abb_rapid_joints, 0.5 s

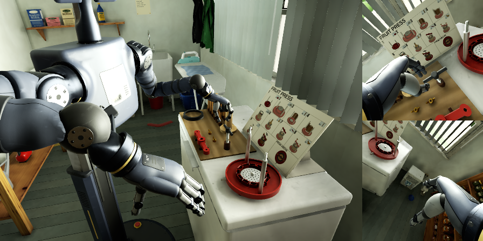R joints -2 108 -2 128 97 -40 10, 430 -310 326, 0 0 -100, 87 50 0, 96, tips 15 -12 123, 21 106 124, 4 106 125, -13 107 122, -28 104 102. L joints -22 42 17 133 25 -73 47, 410 382 167, 14 -11 -98, -89 -44 -8, 24, tips 15 -27 124, 24 -66 125, 6 -66 126, -10 -41 66, -21 -39 59. Torso joints 839. Base. Camera 579 -576 667, -33 82 -46, 93 35 -5
T_ROB_R: MoveAbsJ [-1.6,108.3,-2.1,127.9,96.5,-39.5,9.9], vmax, fine, tool0;
T_ROB_R: g_MoveTo 96.0;
T_ROB_R: Set_thumb [14.9,-12.0,123.1];
T_ROB_R: Set_index [21.1,105.6,124.2];
T_ROB_R: Set_middle [3.9,106.3,125.3];
T_ROB_R: Set_ring [-12.5,106.7,121.6];
T_ROB_R: Set_little [-28.2,104.4,102.2];
T_ROB_L: MoveAbsJ [-22.1,42.2,16.6,132.6,25.3,-73.5,46.8], vmax, fine, tool0;
T_ROB_L: g_MoveTo 24.4;
T_ROB_L: Set_thumb [15.2,-26.9,124.4];
T_ROB_L: Set_index [23.6,-66.4,125.0];
T_ROB_L: Set_middle [5.8,-66.2,125.6];
T_ROB_L: Set_ring [-9.8,-40.6,66.3];
T_ROB_L: Set_little [-21.5,-39.4,59.4];
Set_torso [839.1];
Set_base [0.0,0.0,0.0];

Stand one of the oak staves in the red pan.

T_ROB_R: MoveAbsJ [-1.8,108.4,-2.0,127.9,96.3,-39.4,10.1], vmax, fine, tool0;
T_ROB_L: MoveAbsJ [-39.1,41.9,43.1,122.1,49.4,-61.2,28.3], vmax, fine, tool0;
T_ROB_L: g_MoveTo 24.9;
T_ROB_L: Set_thumb [15.1,-27.0,125.1];
T_ROB_L: Set_index [23.6,-66.5,125.0];
T_ROB_L: Set_middle [5.8,-66.1,125.6];
T_ROB_L: Set_ring [-9.8,-40.6,66.5];
T_ROB_L: Set_little [-21.2,-39.3,58.7];
